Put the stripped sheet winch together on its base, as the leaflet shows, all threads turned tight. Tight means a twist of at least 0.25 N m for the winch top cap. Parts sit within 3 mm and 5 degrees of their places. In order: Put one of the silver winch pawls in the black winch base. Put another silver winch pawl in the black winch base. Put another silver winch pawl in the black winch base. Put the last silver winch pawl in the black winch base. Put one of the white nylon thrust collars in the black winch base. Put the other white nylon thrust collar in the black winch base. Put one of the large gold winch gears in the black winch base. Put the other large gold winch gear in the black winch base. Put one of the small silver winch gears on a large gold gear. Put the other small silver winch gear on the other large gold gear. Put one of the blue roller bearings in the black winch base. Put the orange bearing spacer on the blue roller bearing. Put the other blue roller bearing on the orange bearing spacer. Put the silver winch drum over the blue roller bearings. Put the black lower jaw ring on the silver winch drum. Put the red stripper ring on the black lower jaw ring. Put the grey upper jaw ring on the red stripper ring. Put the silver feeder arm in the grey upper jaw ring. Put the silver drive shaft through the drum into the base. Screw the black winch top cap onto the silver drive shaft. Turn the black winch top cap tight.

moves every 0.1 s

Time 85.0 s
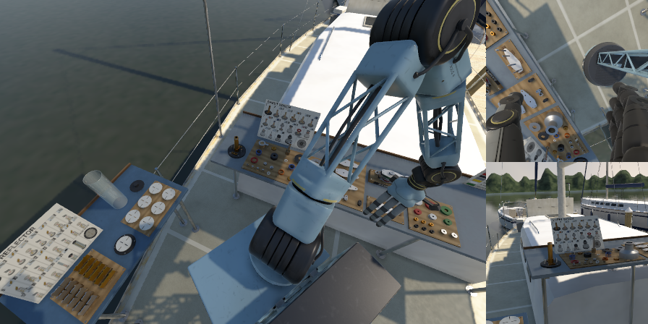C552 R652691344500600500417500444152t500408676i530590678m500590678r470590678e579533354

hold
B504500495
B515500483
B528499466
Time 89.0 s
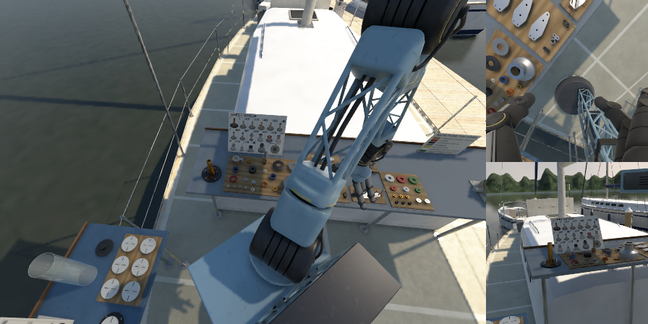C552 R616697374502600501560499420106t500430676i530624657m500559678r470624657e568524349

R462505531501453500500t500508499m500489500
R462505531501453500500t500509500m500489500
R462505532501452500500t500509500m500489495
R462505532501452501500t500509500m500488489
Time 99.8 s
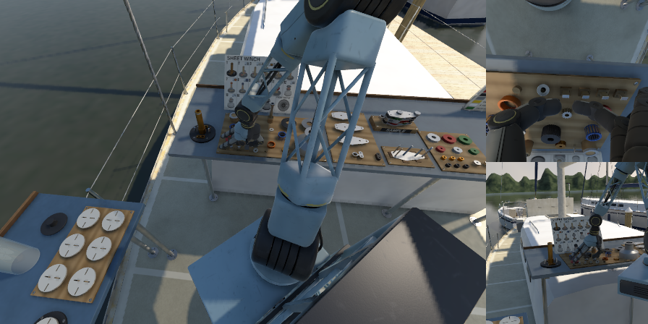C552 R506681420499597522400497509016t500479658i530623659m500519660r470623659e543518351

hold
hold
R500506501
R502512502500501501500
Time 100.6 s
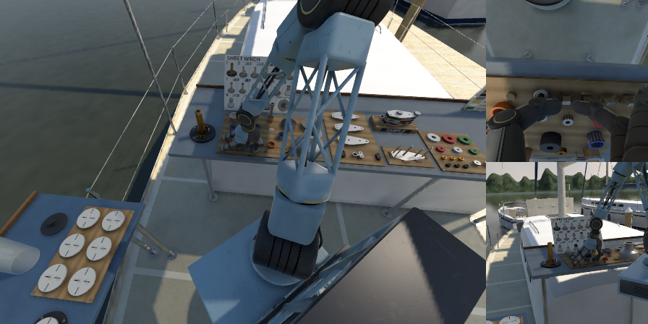C552 R506686421499597522401497510016t500479658i530623659m500519660r470623659e541520355

hold
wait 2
Rt500504500i500502498m500497500r500502498
Rt500505500m500495500
Rt500505500m500495500
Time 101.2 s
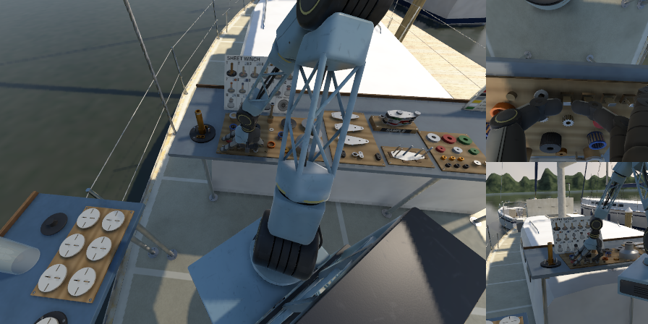C552 R506687421499597523401497510012t500481658i530622659m500516660r470622660e540521355

Rt500504500m500495500
Rt500504500m500495500
Rt500499499m500499499
Rt500501498i500501499m500496497r500502498
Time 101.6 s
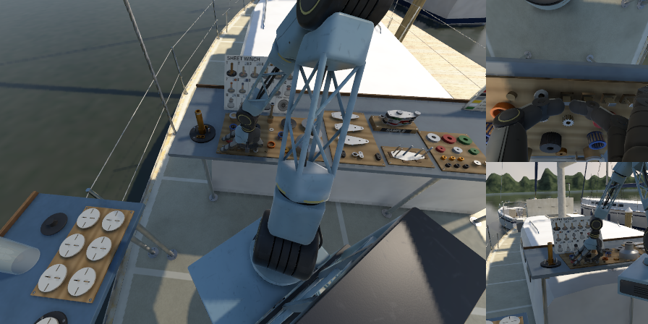C552 R506687421499597523401497510007t500483658i530622660m500513660r470622660e540521355

Rt500503497i500497502m500493496r500498502
Ri500494505m500493496r500494505
R500498500t500505497i500493505m500492496r500492506
R500496500i500495504r500492506
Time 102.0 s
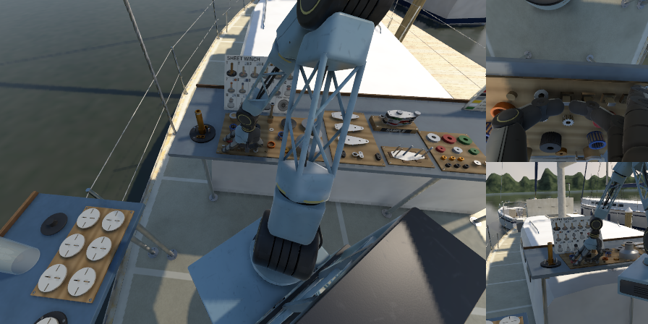C552 R506686421499597523401497510006t500483658i530611668m500513660r470614666e541520355

R500495500i500496503r500493505
R499492500r500493505
R497487501
R490484502
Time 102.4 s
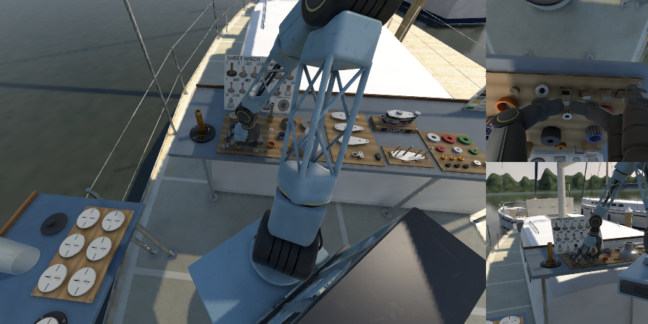C552 R505682421499597523401497510006t500483658i530609670m500513660r470607671e542519352

R480485504i500499500r500500499
R467486508
R456485510i500499500r500501499
R449485512i500495503r500494503e484504511
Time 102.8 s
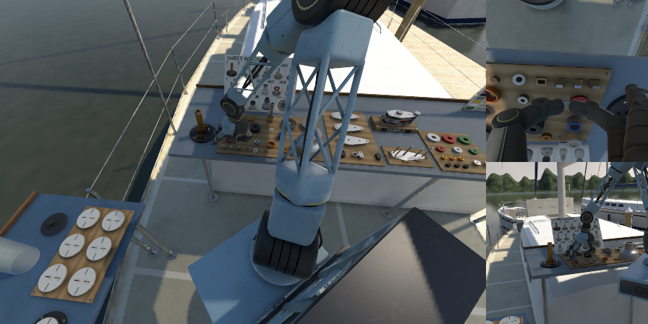C552 R489675425499597522401497510006t500483658i530607670m500513660r470607670e538518352

R445487513i500493504r500492504e482507515
R443490515e479510518
R442492517r500494503
R445496517i500497501r500495502
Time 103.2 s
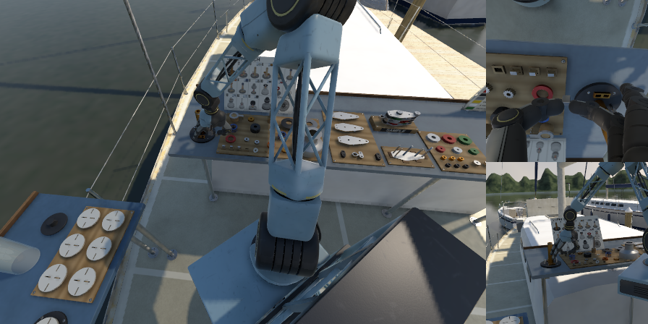C552 R465671432499598522401497510006t500483658i530600674m500513660r470598675e529523360

R449499518
R455503518i500497501
R463508518i500496501
R474513516
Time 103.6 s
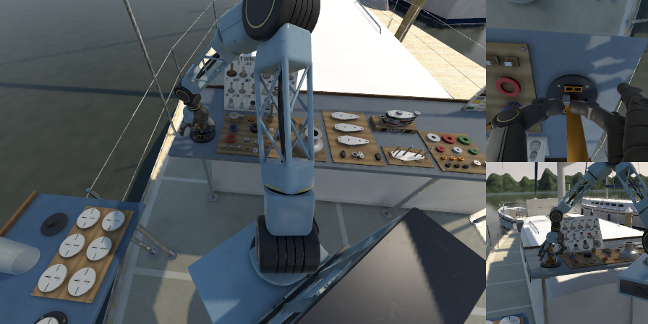C552 R446674439500598522401497510006t500483658i530595676m500513660r470595676e518530369

R485515514e492517517
R494512510
hold
R500500501
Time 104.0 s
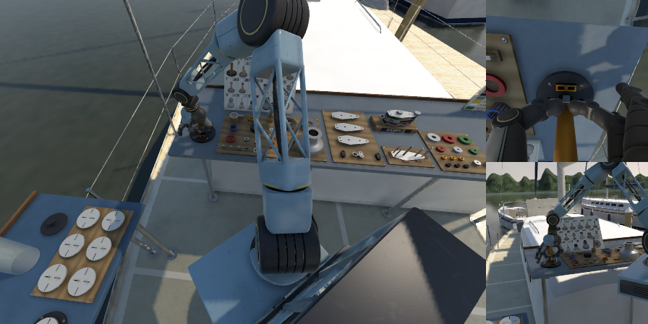C552 R444677443499598522401497510006t500483658i530594676m500513660r470595676e516535375

hold
hold
R496505499
R492510499
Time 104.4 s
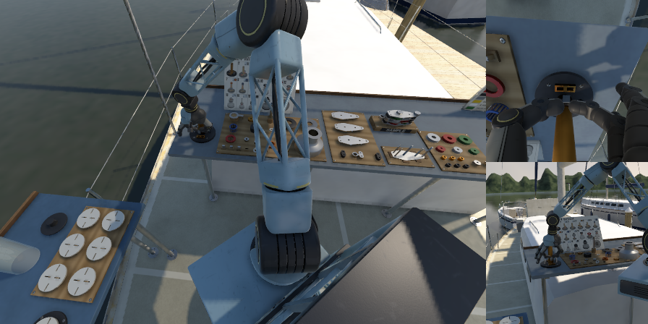C552 R443679443499597522401497510006t500483658i530594676m500513660r470595676e515536375

R493513499
R496511500
R499507500
R500506500
